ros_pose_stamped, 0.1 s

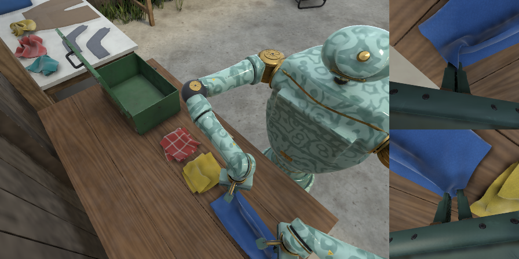R 437 -38 46, 0 0 -100, 64 -77 0, 13. L 462 202 43, -1 0 -100, -77 -64 0, 2. Base. Camera 729 122 863, -36 -47 -81, -78 62 -2
right_pose: {position: {x: 0.4366, y: -0.0385, z: 0.0463}, orientation: {x: 0.941, y: 0.338, z: 0.000, w: 0.001}}
right_gripper: {position: 0.0128}
left_pose: {position: {x: 0.4622, y: 0.2022, z: 0.0433}, orientation: {x: -0.906, y: 0.424, z: 0.003, w: 0.000}}
left_gripper: {position: 0.0019}
base: {forward: 0.0000, left: 0.0000, turn_left: 0.000}

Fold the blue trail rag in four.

right_pose: {position: {x: 0.4310, y: -0.0382, z: 0.0357}, orientation: {x: 0.943, y: 0.334, z: 0.000, w: 0.001}}
right_gripper: {position: 0.0066}
left_pose: {position: {x: 0.4576, y: 0.2023, z: 0.0348}, orientation: {x: -0.904, y: 0.428, z: 0.004, w: 0.000}}
left_gripper: {position: 0.0002}
base: {forward: 0.0000, left: 0.0002, turn_left: 0.000}
